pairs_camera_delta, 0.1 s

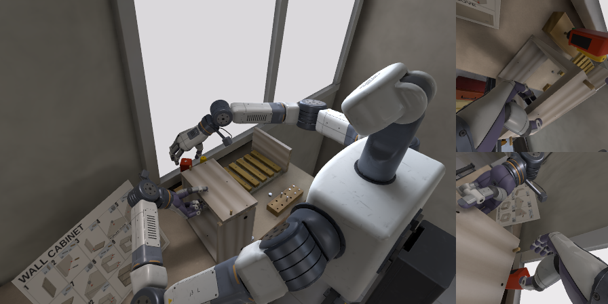R -150 24 1139, -21 62 76, -88 22 -43, 64, tips 15 8 125, 21 87 126, 4 87 125, -12 86 122, -28 88 109. L -80 144 1044, 90 -26 36, 4 -76 -65, 38, tips 15 -20 124, 24 -73 125, 6 -73 126, -10 -40 66, -21 -39 59. Base. Camera 1031, 4 -77 -64

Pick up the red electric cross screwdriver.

R: position x=-3 y=-3 z=+16 rotation rx=-4.1 ry=+7.7 rz=+4.6 grip=-6 thumb thumb_x=+0 thumb_y=+1 thumb_z=+0 index index_x=+0 index_y=-1 index_z=+0 middle middle_x=+0 middle_y=-1 middle_z=+0 ring ring_x=+0 ring_y=-1 ring_z=+0 little little_x=+0 little_y=+0 little_z=-1 | L: position x=+0 y=+0 z=+0 grip=+1 thumb thumb_x=+0 thumb_y=+0 thumb_z=+0 index index_x=+0 index_y=+0 index_z=+0 middle middle_x=+0 middle_y=+0 middle_z=+0 ring ring_x=+0 ring_y=+0 ring_z=+0 little little_x=+0 little_y=+0 little_z=+0 | base forward=+0 left=+0 turn_left=+0.0
